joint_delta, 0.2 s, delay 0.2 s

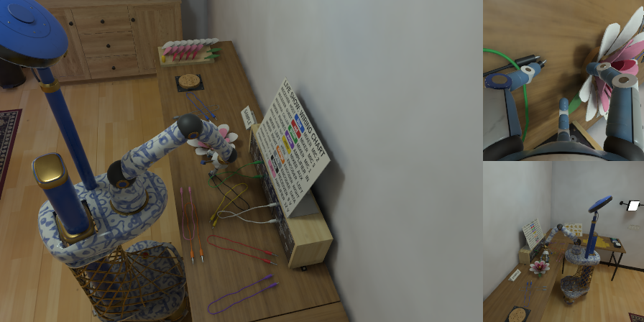R joints 17 49 13 104 44 39 -92, 523 94 48, 4 58 -81, 68 58 45, 80, tips 0 -48 146, 42 24 147, -41 25 147. Torso joints 581. Base. Camera -65 -997 1430, 38 56 -74, 86 -52 5

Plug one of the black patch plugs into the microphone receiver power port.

R496518495494510493486499t500500500i500500500m500500500 T501
